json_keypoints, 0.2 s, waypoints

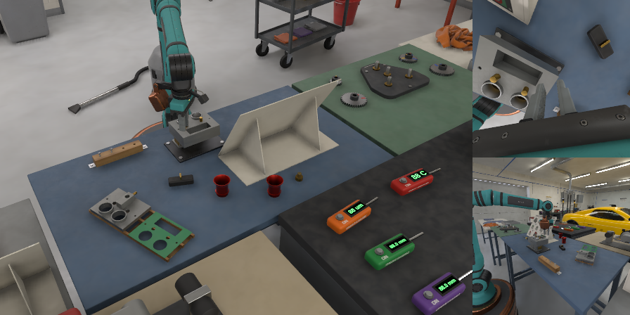R 605 19 144, -2 -2 -100, 92 -40 0, 20. Base. Camera 1912 -6 1030, -77 12 -62, 16 99 0
{"arm": {"points": [607.3, 21.4, 264.4, 587.0, 26.7, 144.5, 623.9, 10.4, 144.3]}, "base": [0.0, 0.0, 0.000]}

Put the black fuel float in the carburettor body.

{"arm": {"points": [653.2, 10.2, 259.1, 633.2, 4.6, 139.2, 673.0, 11.1, 139.1]}, "base": [0.2, -0.5, 0.000]}
